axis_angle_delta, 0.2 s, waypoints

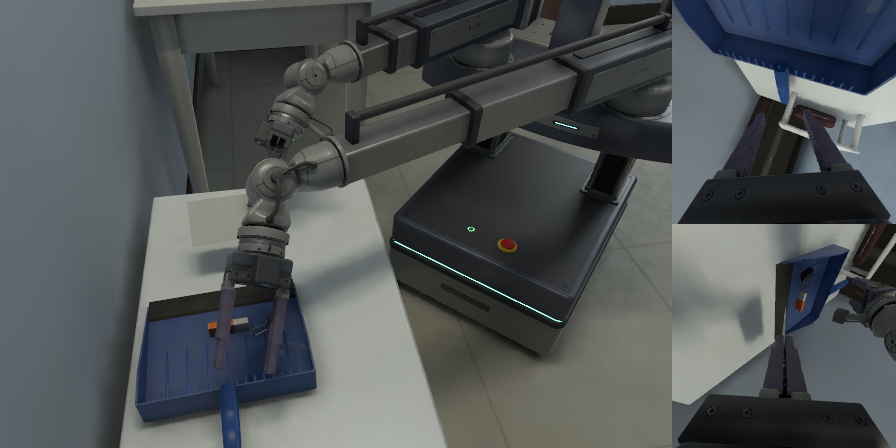R 726 -265 609, 81 15 -56, 43 49 75, 1. L 967 -60 612, 73 40 -55, -66 62 -42, 56. Camera 1205 257 1215, -59 -43 -69, -59 81 0

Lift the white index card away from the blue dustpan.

done
